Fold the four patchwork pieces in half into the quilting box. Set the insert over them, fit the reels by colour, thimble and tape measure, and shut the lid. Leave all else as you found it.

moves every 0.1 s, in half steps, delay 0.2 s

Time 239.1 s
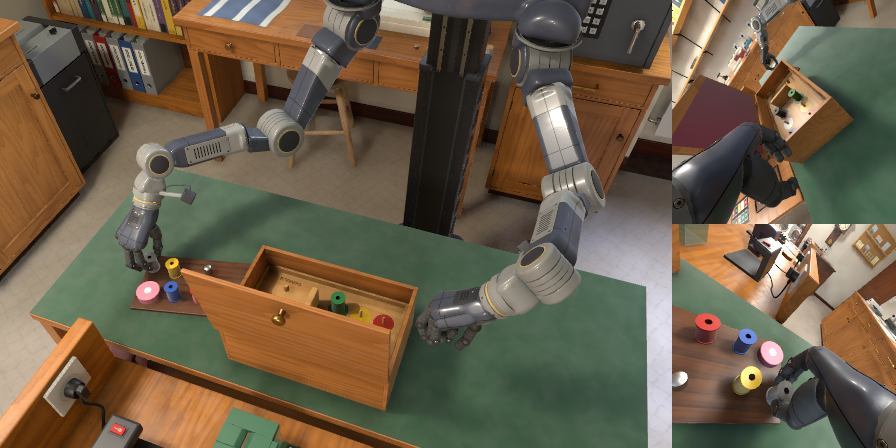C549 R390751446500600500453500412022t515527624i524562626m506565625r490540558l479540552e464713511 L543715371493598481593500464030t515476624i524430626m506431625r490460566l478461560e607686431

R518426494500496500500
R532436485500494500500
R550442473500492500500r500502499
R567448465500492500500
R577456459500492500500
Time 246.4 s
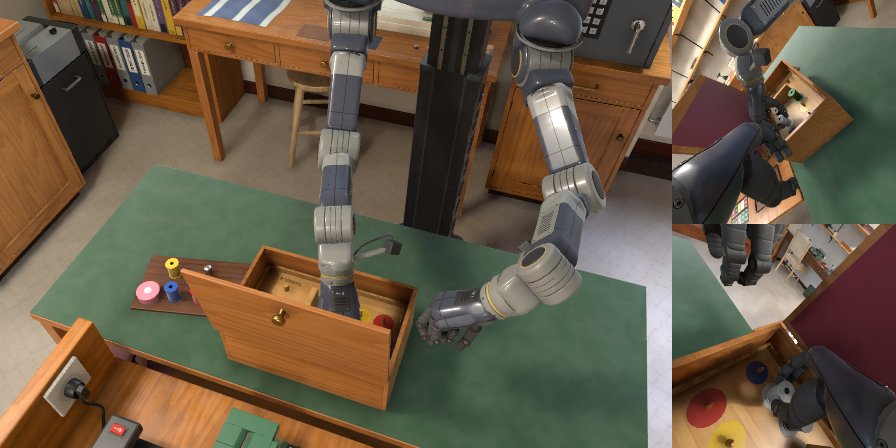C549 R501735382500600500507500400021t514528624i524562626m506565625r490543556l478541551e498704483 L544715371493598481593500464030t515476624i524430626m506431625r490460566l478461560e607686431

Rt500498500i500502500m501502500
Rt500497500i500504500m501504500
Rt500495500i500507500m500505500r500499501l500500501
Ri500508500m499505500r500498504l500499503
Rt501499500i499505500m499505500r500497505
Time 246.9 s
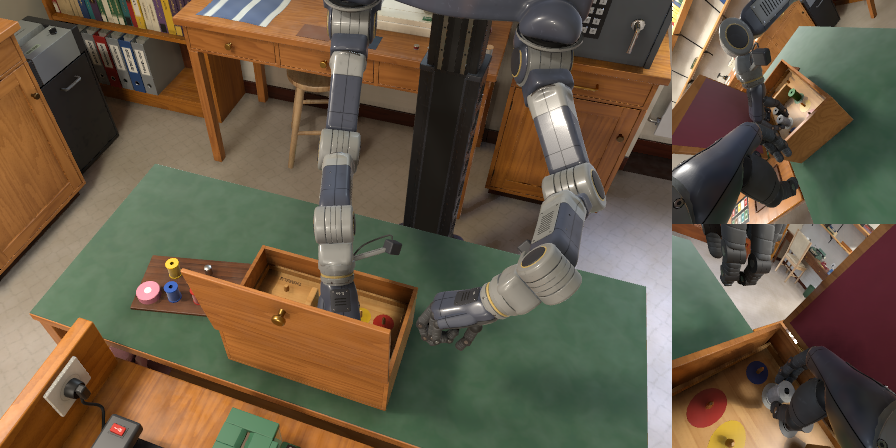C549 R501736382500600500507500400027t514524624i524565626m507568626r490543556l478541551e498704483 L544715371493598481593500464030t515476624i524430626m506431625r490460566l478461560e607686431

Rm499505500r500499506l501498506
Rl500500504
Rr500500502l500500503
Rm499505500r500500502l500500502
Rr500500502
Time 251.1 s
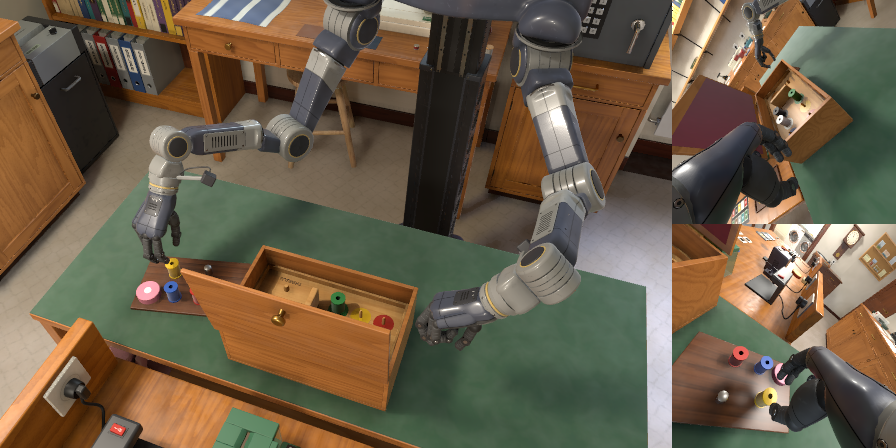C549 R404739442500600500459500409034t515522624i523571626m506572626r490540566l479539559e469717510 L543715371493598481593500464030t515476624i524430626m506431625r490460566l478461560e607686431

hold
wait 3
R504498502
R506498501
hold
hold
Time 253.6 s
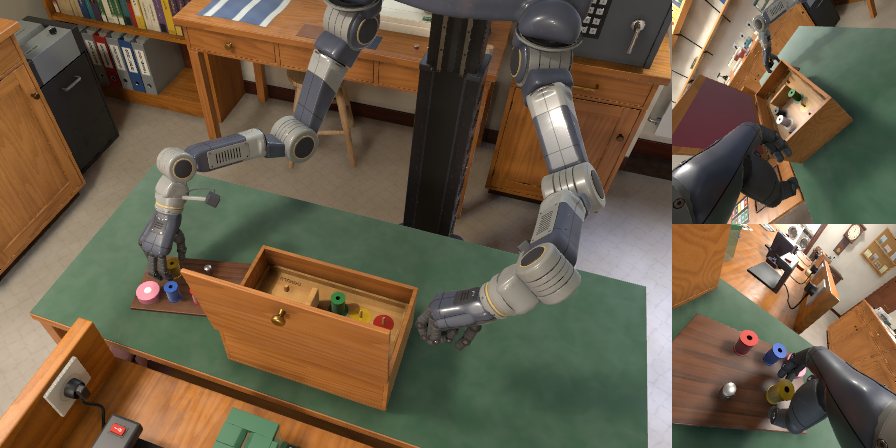C549 R404753442500600500458500409043t515518624i523575626m506576626r490540566l479539559e472720513 L543715371493598481593500464030t515476624i524430626m506431625r490460566l478461560e607686431

Rt500513500i500487500m500487500
Rt500505499i500493499m500494499
Ri500498499m500498499
Rt501509497i499496498m500496497r500500498l500501498
Rt501516496i499494498m500494497r500500497l501500497
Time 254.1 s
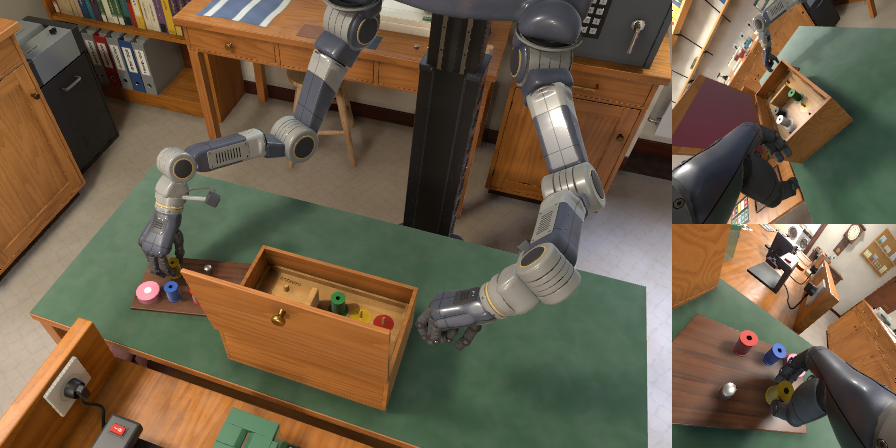C549 R404752442500600500458500409023t515527625i524563626m506565627r490540566l479539559e472720513 L543715371493598481593500464030t515476624i524430626m506431625r490460566l478461560e607686431

Rl501500497
Rt501515496i499493498m500493497r500500497l501501497
Rm500492497r500500497l501500498
Rl500500498
Rr500500497l500500498
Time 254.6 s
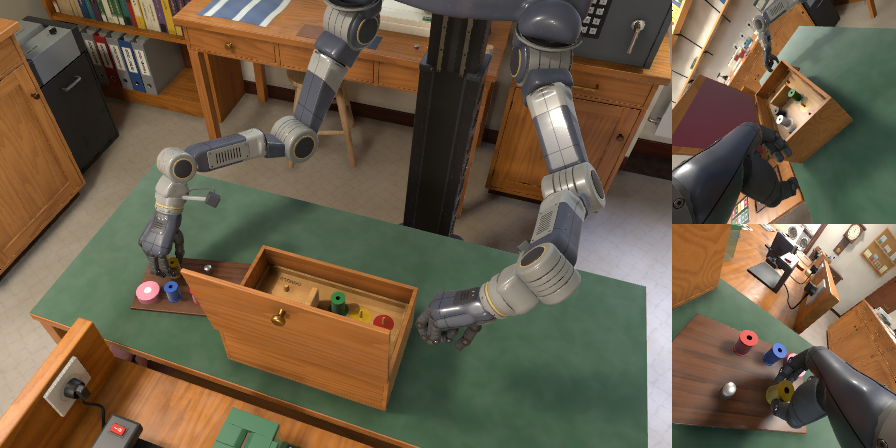C549 R404753442500600500458500409021t515528624i524563626m506565625r490540562l479540555e472720513 L543715371493598481593500464030t515476624i524430626m506431625r490460566l478461560e607686431

hold
hold
R501478502r500501498l500501498
R501458502
R501438502
R504426502r499501499l500501499
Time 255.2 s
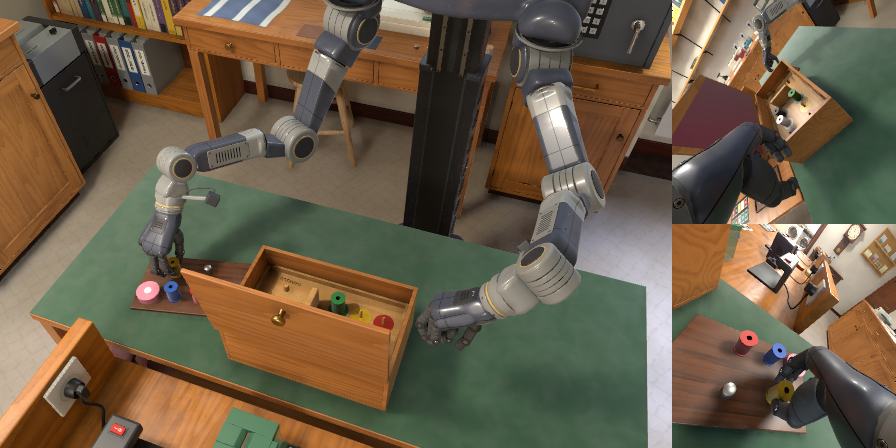C549 R404751442500600500458500409021t515528624i524563626m507565625r490540558l479540553e471719512 L543715371493598481593500464030t515476624i524430626m506431625r490460566l478461560e607686431

R515424496502498499500
R528428490502494499500
R548434483500494500500r500501499
R563440476500494500500
R570450475500494500500
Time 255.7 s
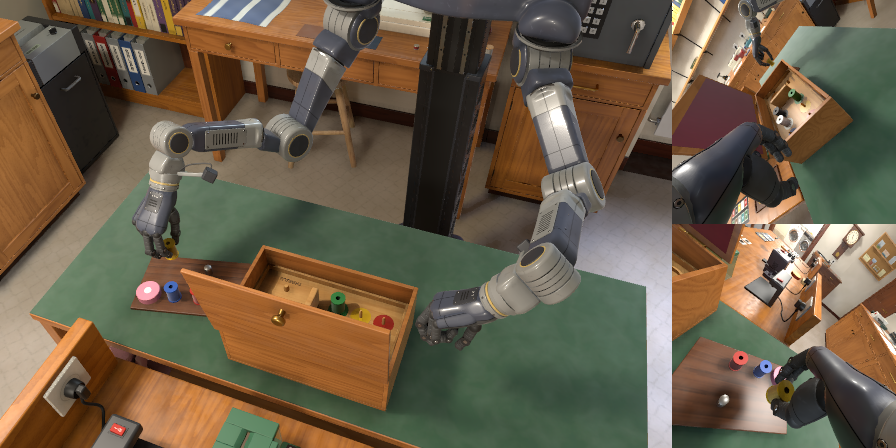C549 R407733441500600501460501408021t515528624i524563626m507565625r490542557l478541551e469715509 L543715371493598481593500464030t515476624i524430626m506431625r490460566l478461560e607686431

R569458474500494500500
R569468474502494499500
R570472473500494500500
R574476472499494498500
R579480471499494498500
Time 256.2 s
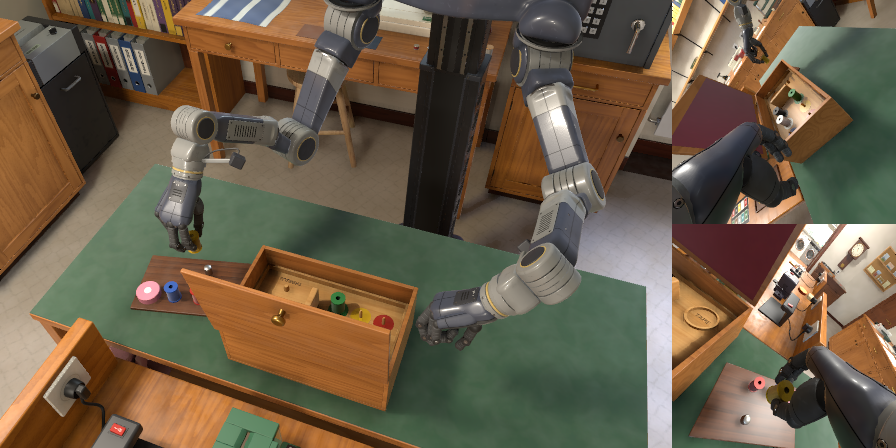C549 R424720434500600501465501406021t515528624i524563626m507565625r490542556l478541551e473715504 L544715371493598481593500464030t515476624i524430626m506431625r490460566l478461560e607686431

R578484469500494500500
R577488472502494499500
R577492475502492499500
R577494475500490500500
R580494475499490498500
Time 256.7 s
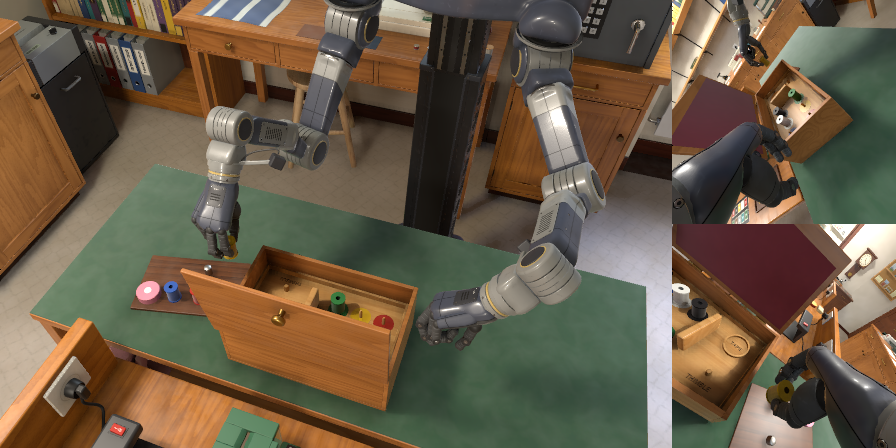C549 R445715426500600501470501405021t515528624i524563626m507565625r490542556l478541551e479715500 L544715371493598481593500464030t515476624i524430626m506431625r490460566l478461560e607686431

R581492477499490498500
R582494478500490500500
R581494479500490500500
R581494479500490500500
R579494478499490498500
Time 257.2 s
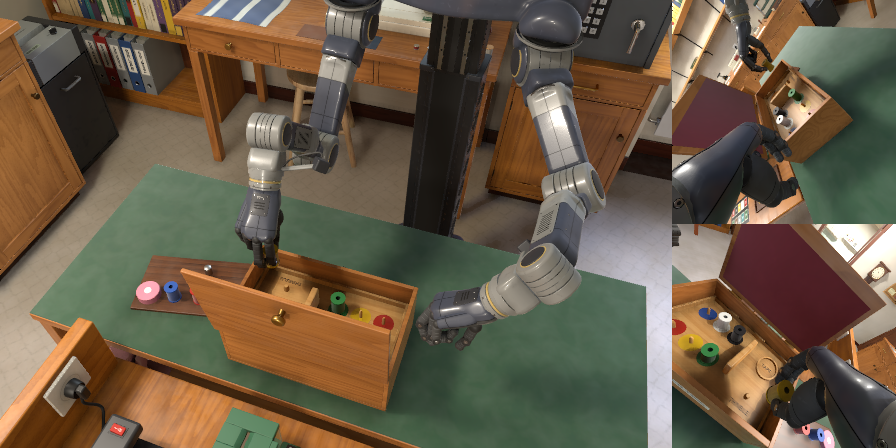C549 R469714418500600501480501402021t515528624i524563626m507565625r490542556l478541551e487716497 L544715371493598481593500464030t515476624i524430626m506431625r490460566l478461560e607686431

R578496476499492498500
R577498478500492500500
R574498477500490500500
R571500474500490500500
R570510465500492500500
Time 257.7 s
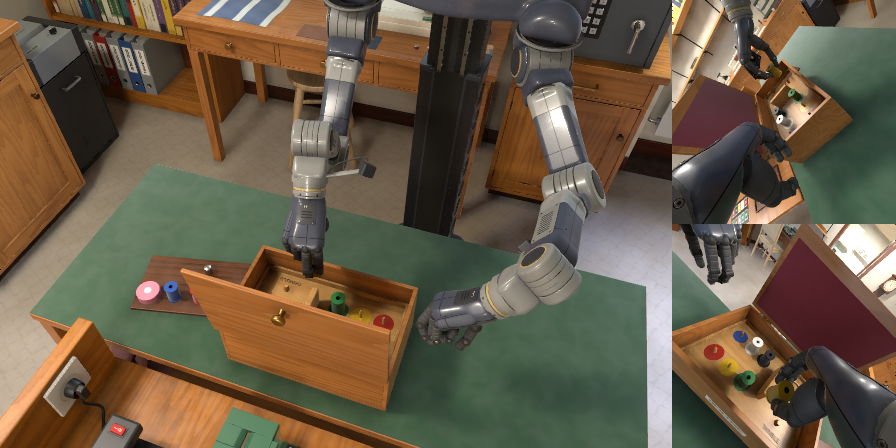C549 R489713412500600501487501401021t515528624i524563626m507565625r490542556l478541551e493715494 L544715371493598481593500464030t515476624i524430626m506431625r490460566l478461560e607686431

R565524459499494498500
R551542467499494498500
R532554480
R515554490498498501500
R504544499
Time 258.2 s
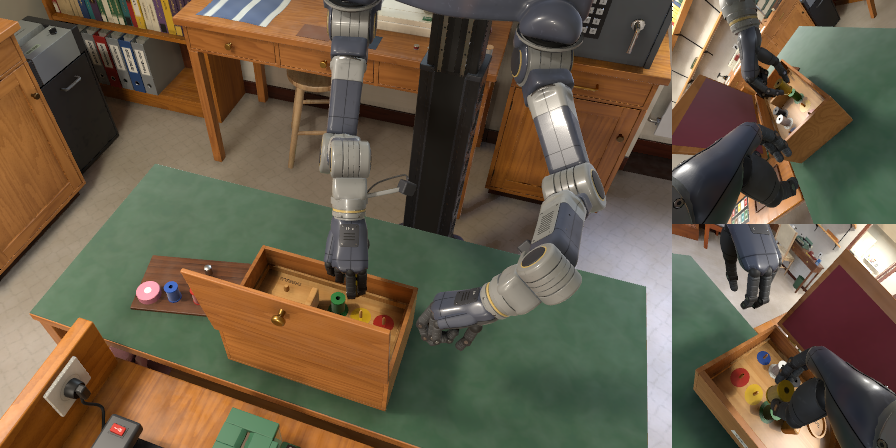C549 R507720402500600501495501400021t515528624i524563626m507565625r490542556l478541551e500714491 L544715371493598481593500464030t515476624i524430626m506431625r490460566l478461560e607686431

R500524503
R500508503
hold
hold
hold
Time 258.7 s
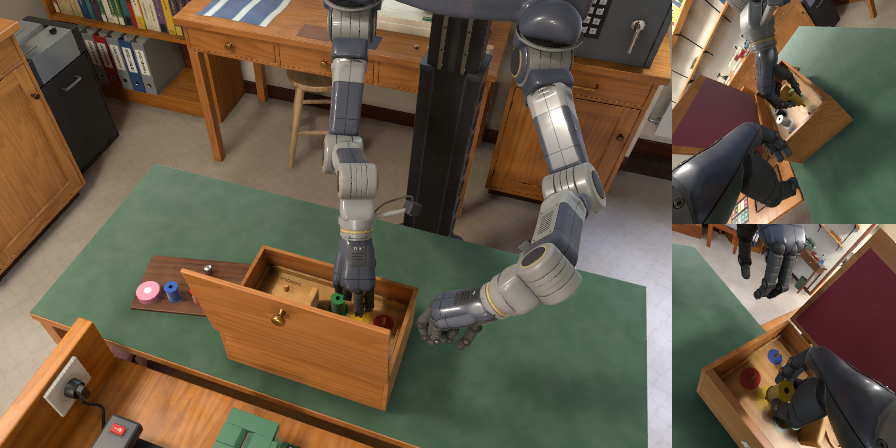C549 R509728401500600501496501400021t515528624i524563626m507565625r490542556l478541551e500716493 L544715371493598481593500464030t515476624i524430626m506431625r490460566l478461560e607686431

R498498504
R497498505
hold
R497498502
hold
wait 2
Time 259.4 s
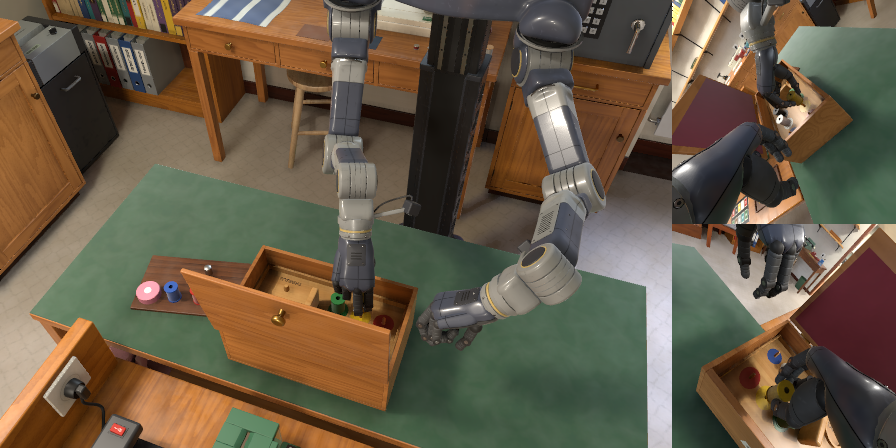C549 R508728401500600501496501400021t515528624i524563626m507565625r490542556l478541551e500716493 L544715371493598481593500464030t515476624i524430626m506431625r490460566l478461560e607686431

R500502503
R500504503
R498506501
R498506501
R500506503
R500506503
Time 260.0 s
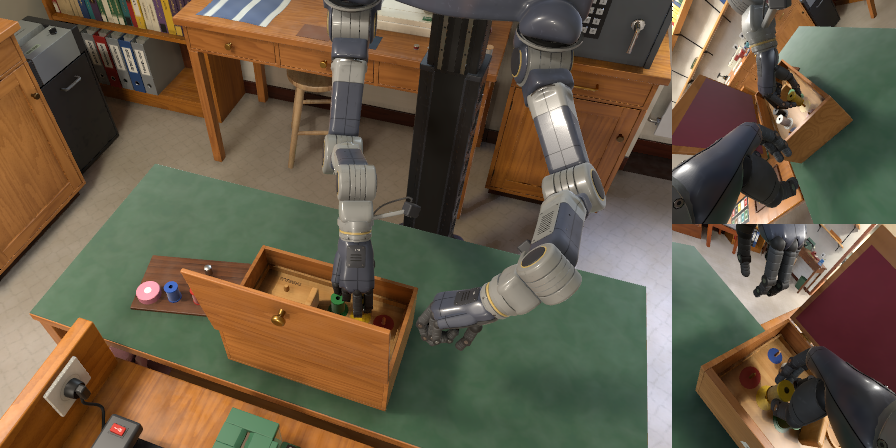C549 R508729401500600501496501400021t515528624i524563626m507565625r490542556l478541551e500717494 L544715371493598481593500464030t515476624i524430626m506431625r490460566l478461560e607686431

R500508503
R500508503
R500508503
R500506503
R500506503
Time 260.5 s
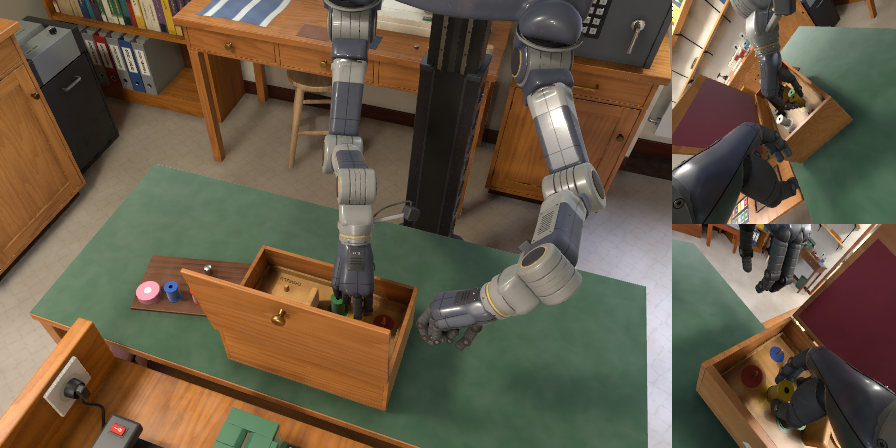C549 R508732401500600501496501400021t515528624i524563626m507565625r490542556l478541551e500717495 L544715371493598481593500464030t515476624i524430626m506431625r490460566l478461560e607686431

R498508501
R498508501
R500508503
R500506503
R500506503
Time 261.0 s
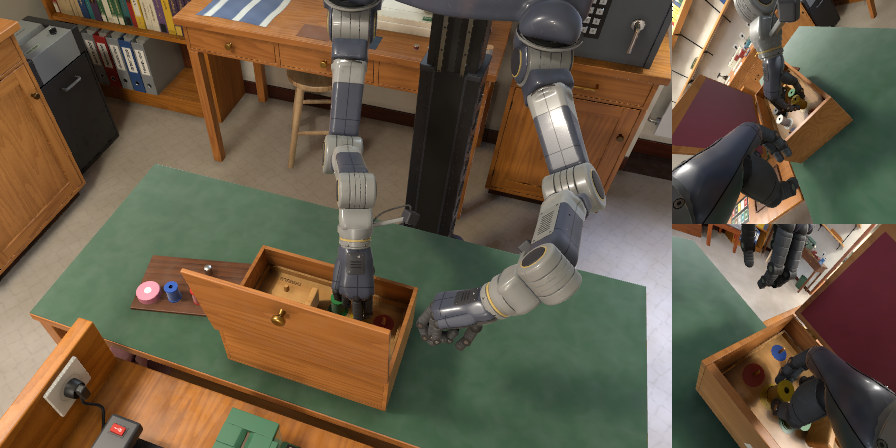C549 R508734401500600501496501400021t515528624i524563626m507565625r490542556l478541551e500718495 L544715371493598481593500464030t515476624i524430626m506431625r490460566l478461560e607686431

R500508503
R500508503
hold
hold
Rt500507498i499497499m500496499
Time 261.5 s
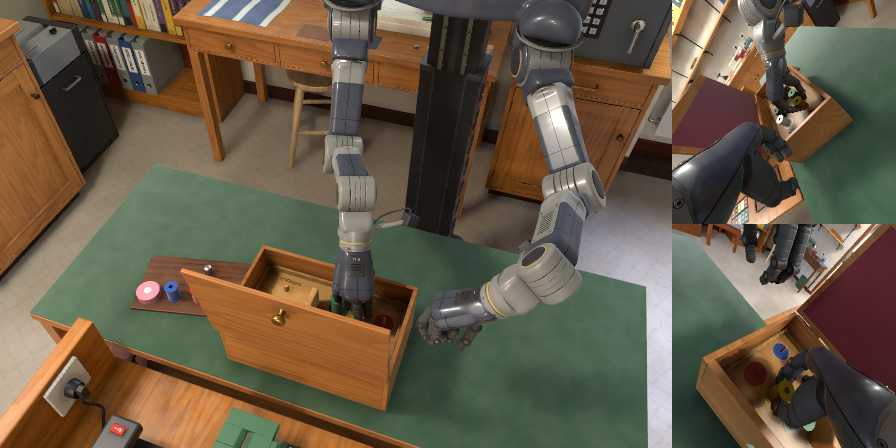C549 R508736401500600500496500400021t515528624i524563626m507565625r490542556l478541551e501719496 L544715371493598481593500464030t515476624i524430626m506431625r490460566l478461560e607686431

Rt500499500i500499500m500499500
Rt500499500i500502500m500502500
Rt500498500i500503500m500503500
Rt500497500i500504500m500504500
R498500504t500494500i500508500m500505500r500499502l500499501
Rt500496500i500506500r500497503l501497503
Rt500498500r500498506l500498505
Rr500499504
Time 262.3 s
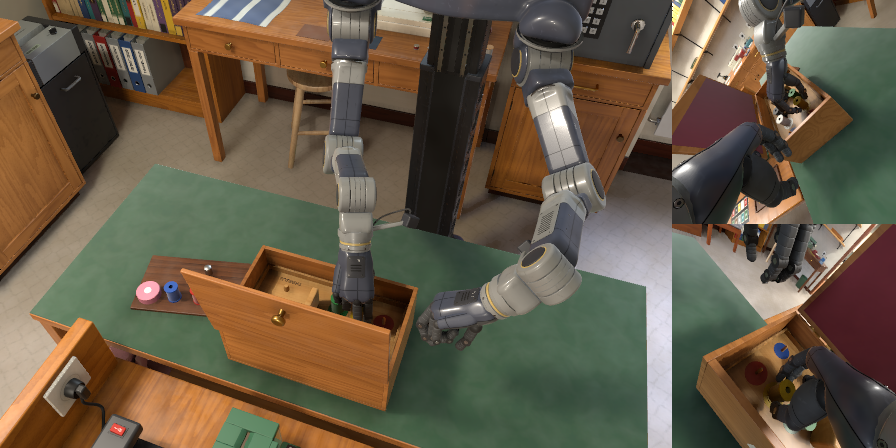C549 R508736401500600501496501400031t515524624i524568626m507570626r490542556l478541551e501719496 L544715371493598481593500464030t515476624i524430626m506431625r490460566l478461560e607686431

Rr500500503l500500502
Rr500500502l500501503
Rr500500502
Rr500500502
Rr500500502l501500501
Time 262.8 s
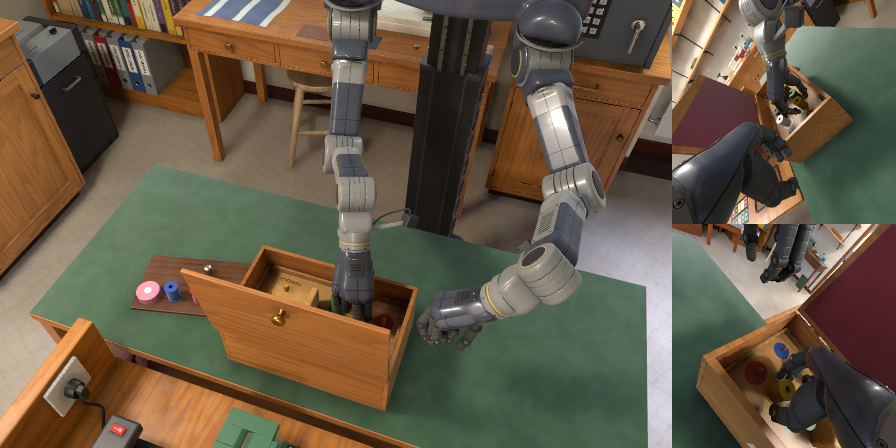C549 R508736401500600501496501400036t515522624i524572626m507572625r490540563l478539557e500719496 L544715371493598481593500464030t515476624i524430626m506431625r490460566l478461560e607686431

Rr500500502
R500488503
R501468502l500499501
R500450503
R494440505
R474438513497504500500
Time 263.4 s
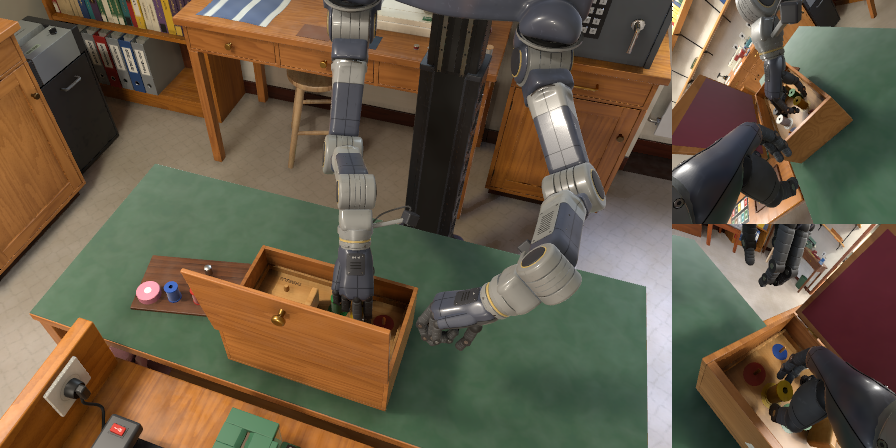C549 R508732401500600500496500400036t515522624i524572626m507572625r490540566l479539559e500717494 L544715371493598481593500464030t515476624i524430626m506431625r490460566l478461560e607686431

R446446522497506500500
R427462530497506500500
R421478532496506501500
R421492532497506502500
R422498531498506501500
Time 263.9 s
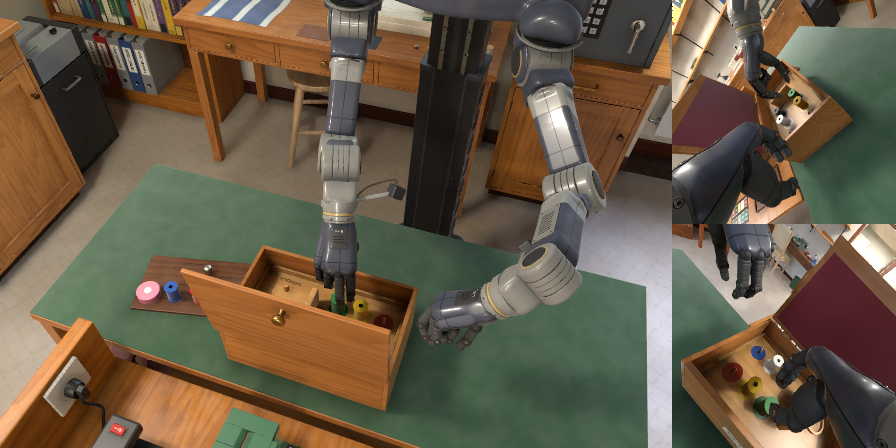C549 R496719405500600498492498400036t515522624i524572626m507572625r490540566l478539559e495716494 L544715371493598481593500464030t515476624i524430626m506431625r490460566l478461560e607686431

R424500530497506500500
R421500529496506501500
R420500531496506501500
R420500531496506501500
R420500528496506501500
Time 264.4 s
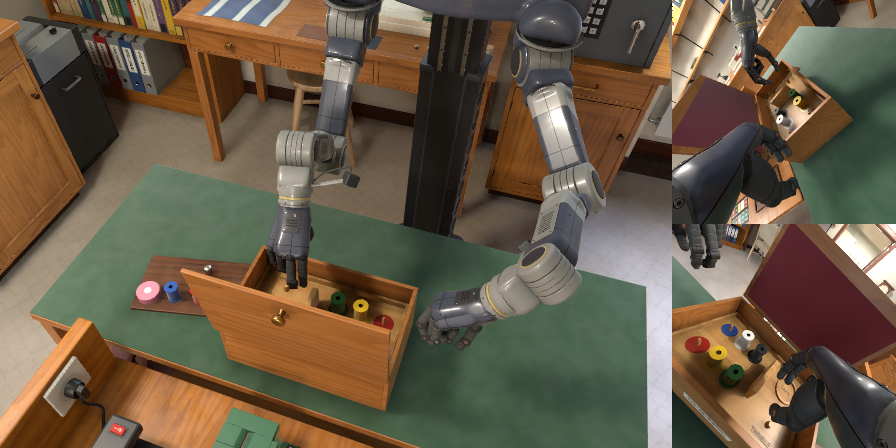C549 R475718413499600494486494401036t515522624i524572626m507572625r490540566l478539559e489719500 L544715371493598481593500464030t515476624i524430626m506431625r490460566l478461560e607686431

R420500528498508501500
R420502528498508501500
R422500524496506501500
R423502522496506501500
R423502522496508501500
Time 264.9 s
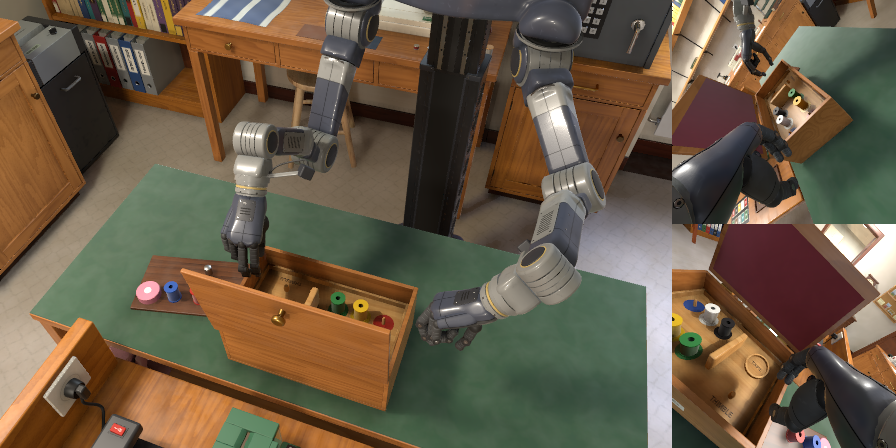C549 R455719419498600492480492402036t515522624i524572626m507572625r490540566l478539559e484719502 L544715371493598481593500464030t515476624i524430626m506431625r490460566l478461560e607686431

R422508521496508501500
R421516516494508502500
R420524512494508502500
R419532511496510501500
R422538511496510501500
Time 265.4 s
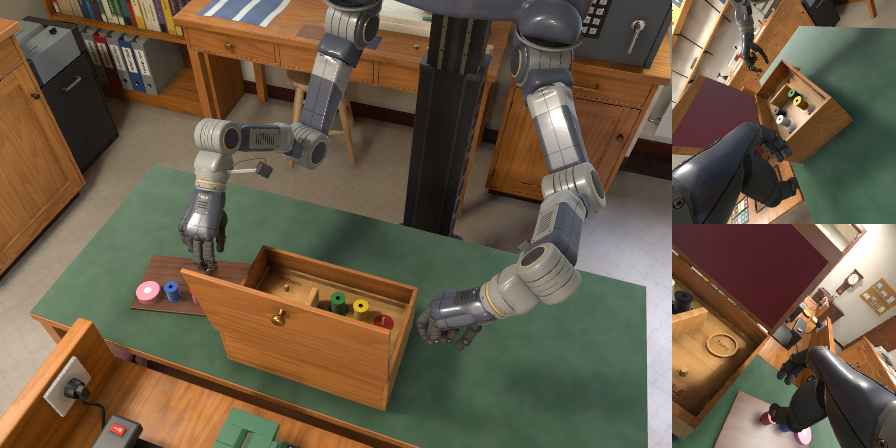C549 R431722424496599487473487405036t515522624i524572626m507572625r490540566l478539559e477718505 L544715371493598481593500464030t515476624i524430626m506431625r490460566l478461560e607686431

R428542509494510502500
R438546508494508502500
R446550509495508504500
R459550507497506502500
R472544504496504501500
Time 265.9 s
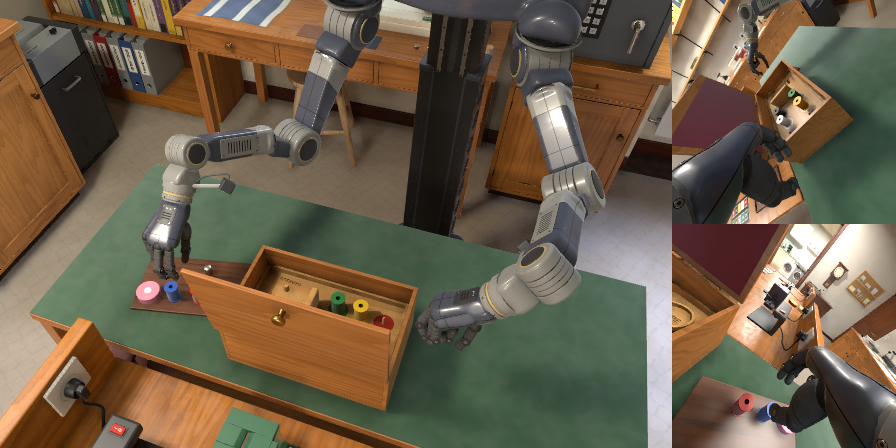C549 R411734426494599484466483408036t515522624i524572626m507572625r490540566l478539559e473717508 L543715371493598481593500464030t515476624i524430626m506431625r490460566l478461560e607686431

R487530503
R495514504500502500500
hold
hold
hold
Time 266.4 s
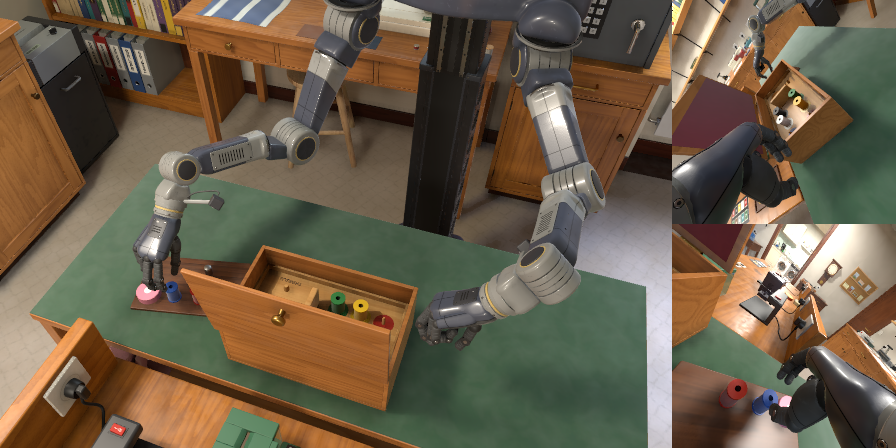C549 R406742426494598482463481409036t515522624i524572626m507572625r490540566l478539559e472718509 L543715371493598481593500464030t515476624i524430626m506431625r490460566l478461560e607686431

hold
hold
R506498501
hold
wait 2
R501504502t500496500i500504500m500504500
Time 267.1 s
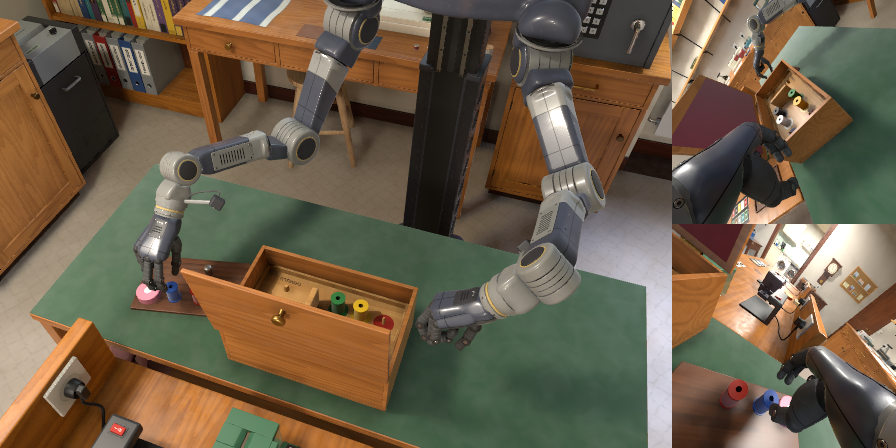C549 R406742426494598482463481409036t515522624i524572626m507572625r490540566l478539559e473718509 L543715371493598481593500464030t515476624i524430626m506431625r490460566l478461560e607686431

R501510502
R501516502
R501520502500500503500
R502524503
R502524503
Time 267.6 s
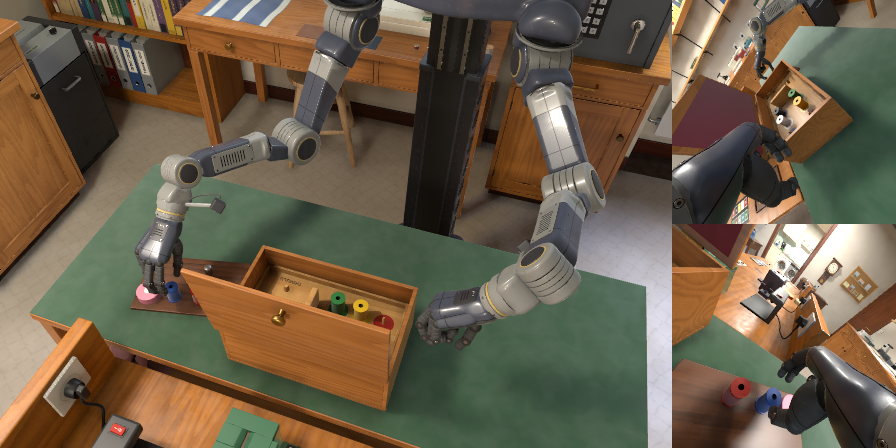C549 R406745426493598482463481409043t515518624i524576626m507576625r490540566l478539559e473719509 L543715371493598481593500464030t515476624i524430626m506431625r490460566l478461560e607686431

R501522502
R501522502
R502518503
R502512503
hold
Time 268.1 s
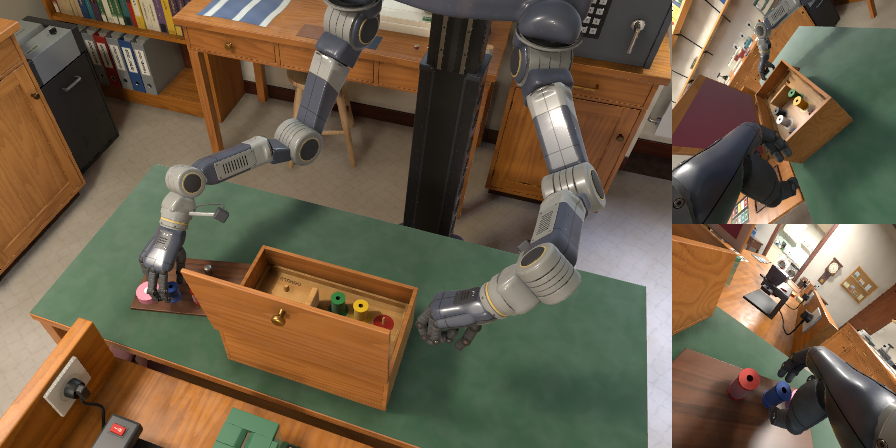C549 R406752426492598482463481409043t515518624i524576626m507576625r490540566l478539559e474720510 L543715371493598481593500464030t515476624i524430626m506431625r490460566l478461560e607686431

hold
hold
Rt500509500i500491500m500491500
Rt500513500i500487500m500488500
Rt500512500i500487500m500487500
Rt500506500i500493500m500494500
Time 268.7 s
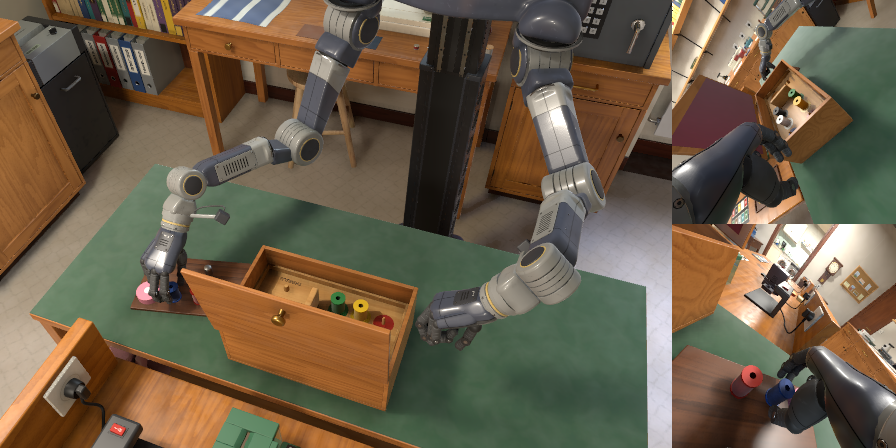C549 R406753426492598482463481409035t515522624i524571626m507572626r490540566l478539559e475720511 L543715371493598481593500464030t515476624i524430626m506431625r490460566l478461560e607686431

Rt500502499i499499499m500498499
R501500502t501508497i499497498m499496497r500501498l501501499
Rt501514496i499495498m499494497r500500497l501500497
Rt501514496i499494498m499493497l501500497
Rr500500497l501500497
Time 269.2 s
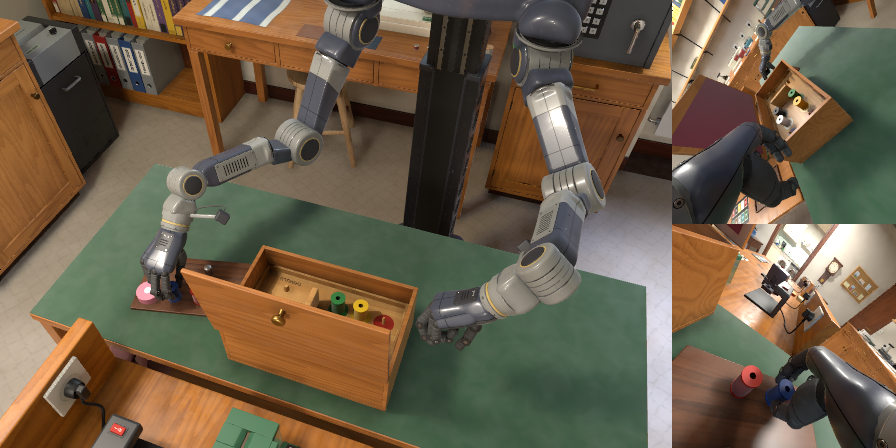C549 R406753426492598482463481409023t515527624i524564625m506566625r490540565l479539559e475720511 L543715371493598481593500464030t515476624i524430626m506431625r490460566l478461560e607686431

Ri499494499r500500497l501500498
Rt501513497m500493498l500500498
Rr500500497l500500498
hold
Rt500513496i499494498r500501497l500501498
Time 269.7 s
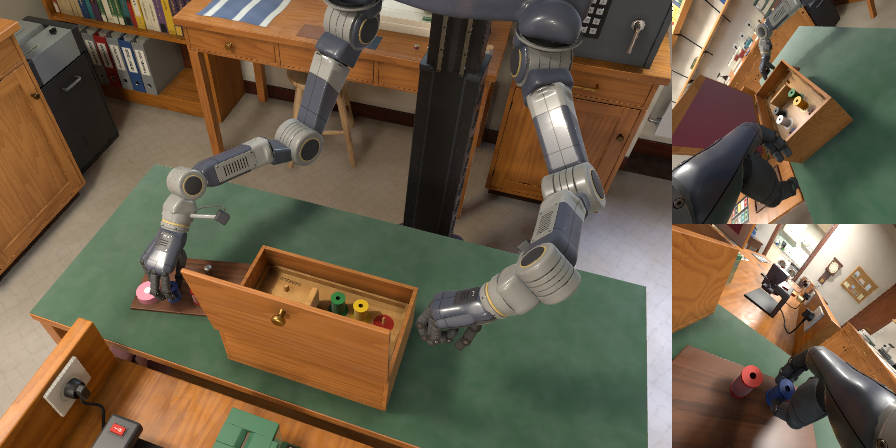C549 R406753426492598482463481409021t515528624i524563625m506566625r490540561l479539555e475720511 L543715371493598481593500464030t515476624i524430626m506431625r490460566l478461560e607686431

hold
hold
R501478502r499501499l500501499
R501456502
R501434502
R506424501r500501499l500501499
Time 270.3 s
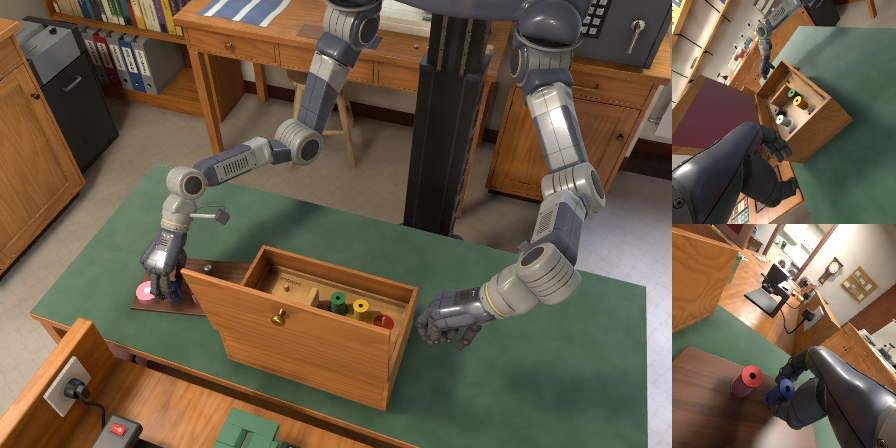C549 R406750426492598482463481409021t515528624i523563625m506565625r490541557l478541552e474719510 L543715371493598481593500464030t515476624i524430626m506431625r490460566l478461560e607686431

R516416500
R533420500500498500500
R552426497500496500500
R563436496500496500500
R569448494502496499500
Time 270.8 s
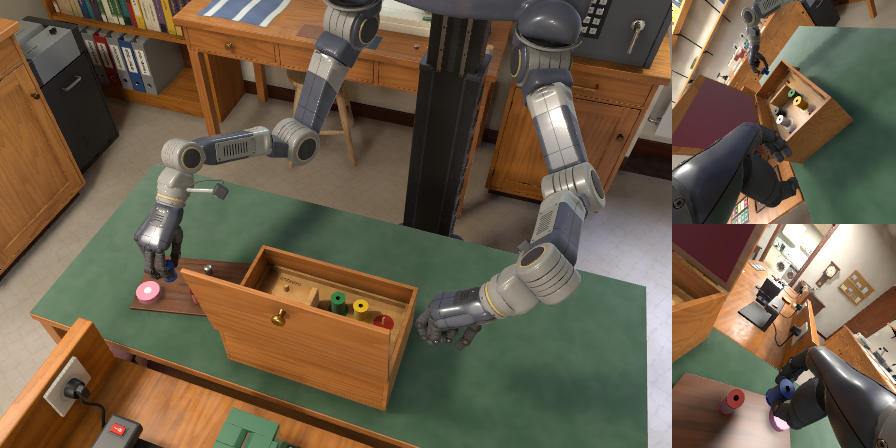C549 R411730426492598482464480409021t515528624i523563625m506565625r490542556l478542551e474717507 L543715371493598481593500464030t515476624i524430626m506431625r490460566l478461560e607686431

R574458490
R578466486500498500500
R582474481500496500500
R583482475
R580486472500496500500
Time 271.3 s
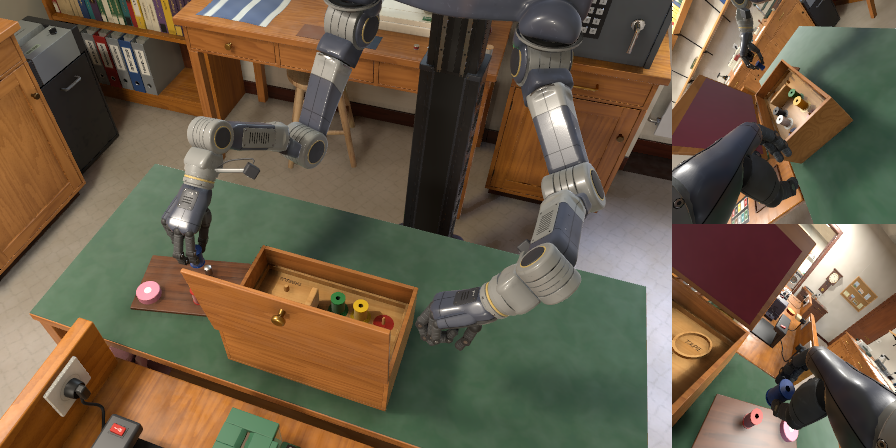C549 R429718423492598482466481408021t515528624i523563625m506565625r490542556l478542551e478719506 L543715371493598481593500464030t515476624i524430626m506431625r490460566l478461560e607686431

R578490466
R577494465500496497500
R577494465499496498500
R578494464500496500500
R579494461500496500500
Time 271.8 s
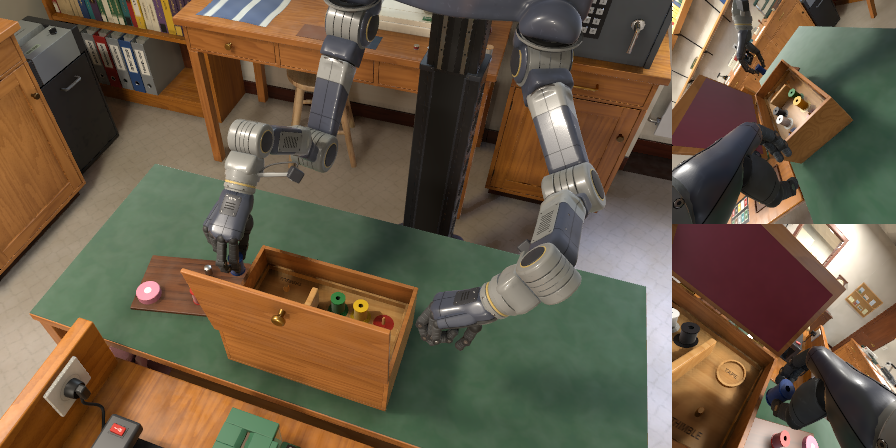C549 R452715414494598482469481407021t515528624i523563625m506565625r490542556l478542551e486719502 L544715371493598481593500464030t515476624i524430626m506431625r490460566l478461560e607686431

R577494459500496500500
R577496459500496500500
R577496459500496500500
R577496459
R575496459498496501500
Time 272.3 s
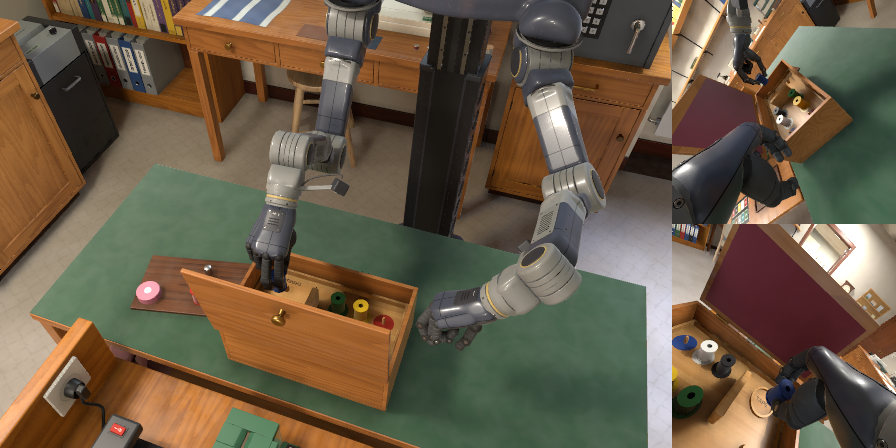C549 R472714403494598482473481406021t515528624i523563625m506565625r490542556l478542551e491717497 L544715371493598481593500464030t515476624i524430626m506431625r490460566l478461560e607686431

R575496459498496501500
R573498460499496498500
R570498460499496498500
R567500459
R569510458500496500500
